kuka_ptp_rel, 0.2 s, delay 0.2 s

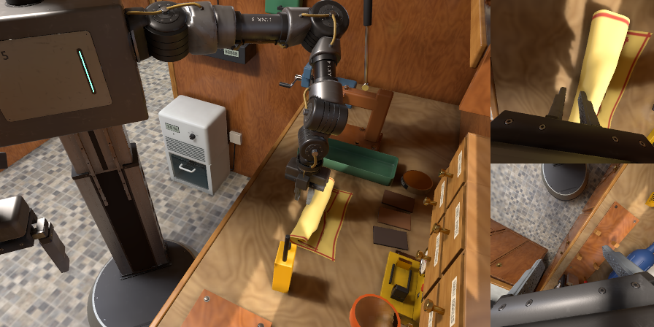R joints 137 -5 -137 93 -35 44 -170, 526 -38 370, 0 0 -100, 0 100 0, 110. L joints 66 87 -101 113 -57 -14 64, 285 549 54, 0 0 -100, 73 68 0, 24. Torso joints 887. Camera 844 186 785, -70 23 -68, 32 95 -1

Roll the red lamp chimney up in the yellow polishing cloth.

R: PTP_REL {A1 -0.04, A2 -0.07, A3 -0.02, A4 -0.12, A5 -0.01, A6 0.06, A7 -0.02}
L: PTP_REL {A1 0.44, A2 -0.65, A3 0.72, A4 -2.92, A5 -0.73, A6 1.62, A7 -1.73}
